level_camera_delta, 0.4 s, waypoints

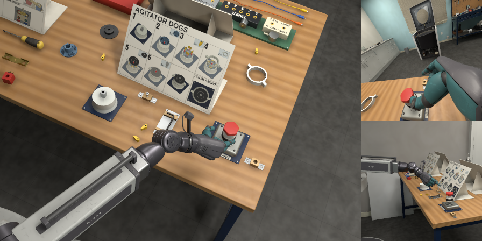R 224 1174 646, 46 56 69, 82 2 -57, 40, tips 15 7 122, 15 88 122, 6 36 86, -8 31 78, -18 32 70. Camera 1377, 6 86 51, 100 -7 0

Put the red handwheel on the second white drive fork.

done
